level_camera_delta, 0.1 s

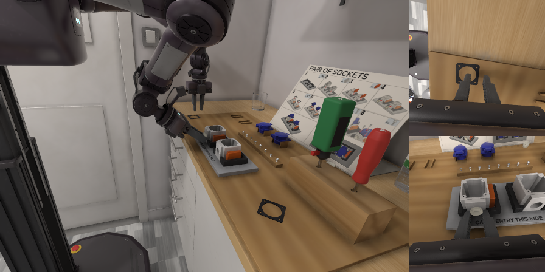R 3 274 607, 78 58 25, 31 0 -95, 22. L -16 267 913, 0 100 0, 93 0 38, 23. Base. Camera 317, 2 41 91, 100 -5 0

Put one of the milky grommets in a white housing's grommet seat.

R500500500501500499515 L500500500500500500500 B500500500
